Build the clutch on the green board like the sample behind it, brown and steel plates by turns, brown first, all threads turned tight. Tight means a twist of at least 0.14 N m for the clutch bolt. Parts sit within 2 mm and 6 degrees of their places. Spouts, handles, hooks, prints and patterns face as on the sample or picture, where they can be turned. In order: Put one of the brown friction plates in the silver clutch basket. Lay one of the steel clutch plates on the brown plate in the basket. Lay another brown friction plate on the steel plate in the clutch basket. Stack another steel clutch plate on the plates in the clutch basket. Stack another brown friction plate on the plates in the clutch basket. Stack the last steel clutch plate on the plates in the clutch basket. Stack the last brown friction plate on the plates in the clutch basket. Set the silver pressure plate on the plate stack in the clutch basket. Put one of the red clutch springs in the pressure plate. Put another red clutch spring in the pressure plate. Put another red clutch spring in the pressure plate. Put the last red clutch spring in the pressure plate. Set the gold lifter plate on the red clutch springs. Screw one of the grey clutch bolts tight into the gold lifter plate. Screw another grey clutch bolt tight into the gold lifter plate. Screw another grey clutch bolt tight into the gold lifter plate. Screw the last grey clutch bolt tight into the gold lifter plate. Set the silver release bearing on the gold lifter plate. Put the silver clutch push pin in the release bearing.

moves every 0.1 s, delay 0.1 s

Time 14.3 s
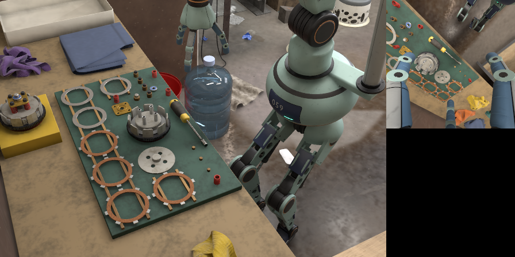C542 R504665511500600500564500423142t500418647i571541647m429541647e579579550

hold
B503498494
B510491480
B519483462
B526477448
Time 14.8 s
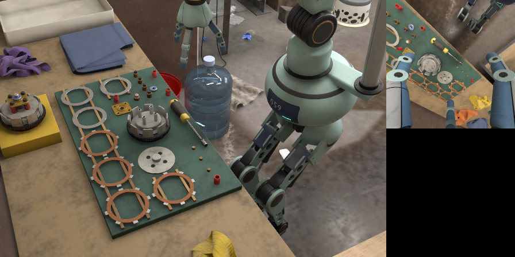C542 R500665514499600500560500420142t500418647i571541647m429541647e577579550

B528474442
B527475444
B522479453
B515487469
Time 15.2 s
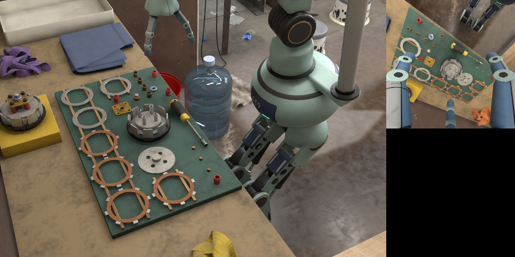C542 R476665532500600499546499411142t500418647i571541647m429541647e560579553

hold
hold
hold
hold
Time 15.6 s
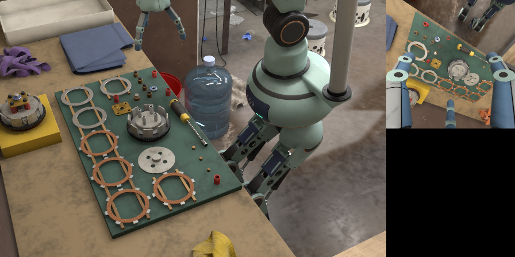C542 R473665536500600500543500410142t500418647i571541647m429541647e554579555

hold
hold
hold
hold
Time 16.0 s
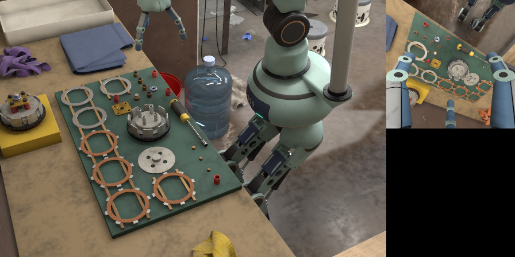C542 R473665536500600500543500410142t500418647i571541647m429541647e555579555

hold
hold
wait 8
R496504496t500507500i494497500m506497500
R492508491t500512500i490494500m510494500
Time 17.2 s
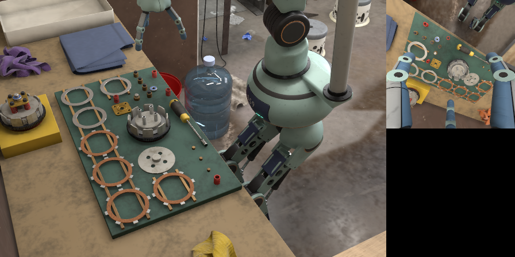C542 R473665535500600500543500410142t500418647i571541647m429541647e555579555

R484516484t500511500i490494500m510494500
R478522478t500509499i491495499m509495499
R474527472t500506500i497498500m503498500
R471530469t500505500i496498500m503498500
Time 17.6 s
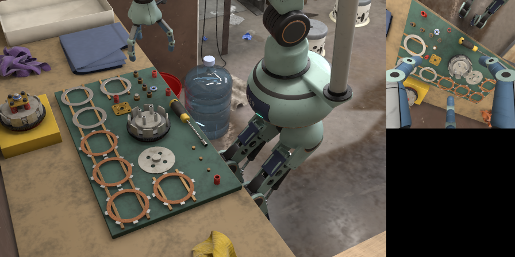C542 R467671529500600500543500410121t500431647i559534647m441534647e546581552

R470531468t500498501i494497501m505497501
R470531469500501500500t500509502i479488500m521488500
R470530469t500502500i499500500m501499500
R470531468499501501500t500513499i487492499m514492499
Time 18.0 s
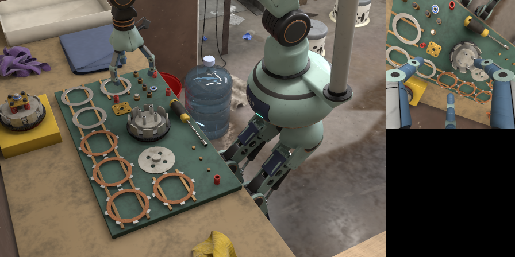C542 R452686514501600500542500409097t500438648i546527648m453527648e530590545

R470531469t500497498i510505499m491506499
R470531469t500496499i508504499
R470530470
R471530470
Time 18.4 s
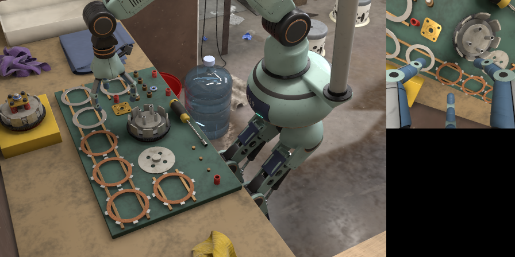C542 R440700500501600500542500409106t500438647i552530647m448530647e515604536

R473531472
R477532477m499500500
R485530484
R492524491
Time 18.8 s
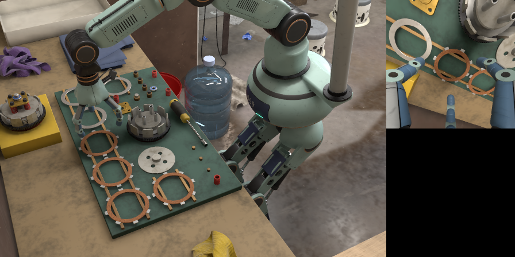C542 R429713489501600500542500409110t500437647i555531647m446532647e503621528

R496514497
R498506500
hold
hold
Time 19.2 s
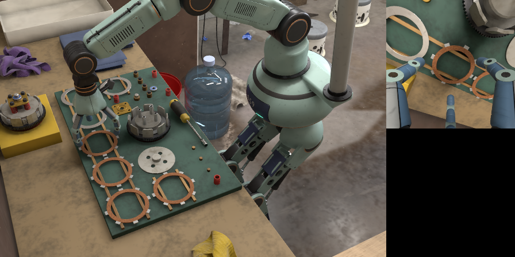C542 R428719488500600499542499409111t500437647i555531647m445532647e501627526

hold
R500500500
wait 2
R501503499500501500500
R502506499
R503512499
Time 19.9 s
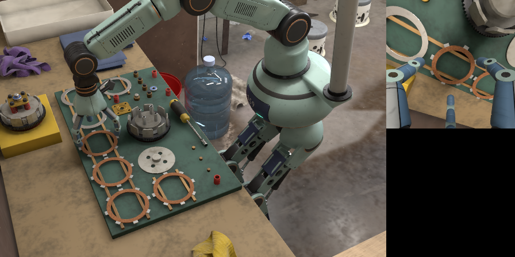C542 R428720488500600499541499409111t500437647i555531647m445532647e501627526

R503517500
R502517500
R500514500500501500500
R500508500
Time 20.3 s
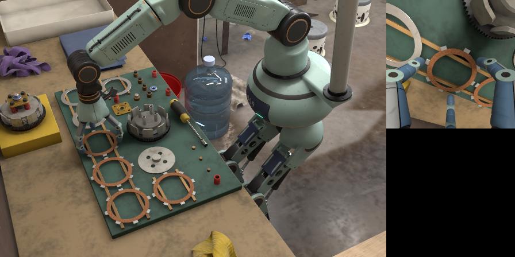C542 R429726488500600499541499409111t500437647i555531647m445532647e500629525

R500504500
hold
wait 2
Rt500506500i495498500m504498500
hold
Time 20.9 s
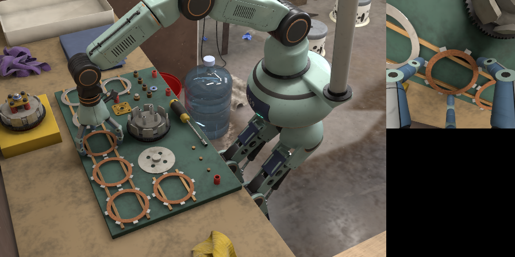C542 R429728488500600499540500408111t500436647i555531647m445532647e500630525

Rm504498500
Rt500501500i497498500
Rt500505501i491494501m509495501
Rt500507500i490494500m510494500
Rt500509500i489493500m512493500
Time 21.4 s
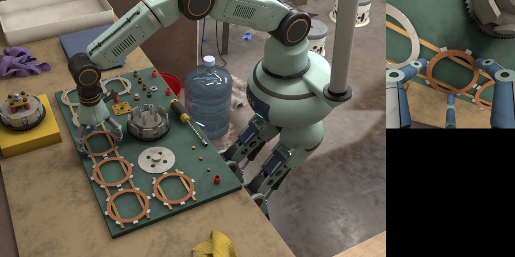C542 R429728488500600499540499408101t500441647i550529647m449530647e500630525

Rt500508499i488493499m512493499
Rt500508500i486493499m513493499
Rt500509500i485492499m515492499
Rt500510500i484492499
R499501500
R499500500
R500497500
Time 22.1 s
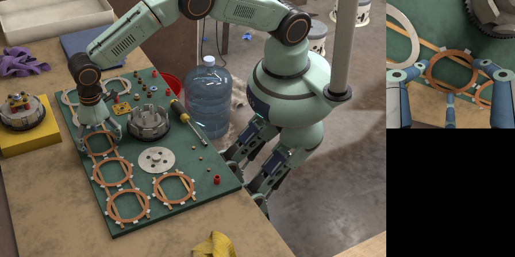C542 R429727487500600499540499408094t500446647i548527647m452527647e500630525

R500492500
R501484500
R502475501
R505468503
